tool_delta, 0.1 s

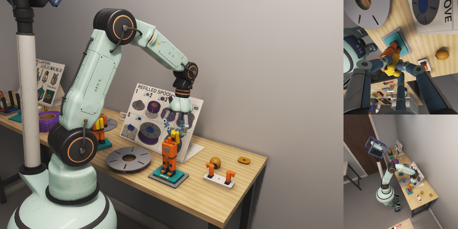R 29 514 1029, -11 98 -16, 99 10 -5, 25, tips 0 -29 147, -2 -1 143, -25 15 146. Base. Camera 1550, 0 39 92, 100 -1 0

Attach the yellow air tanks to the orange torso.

R503498513502500506484t500507498i500500500m506493497 B500500500
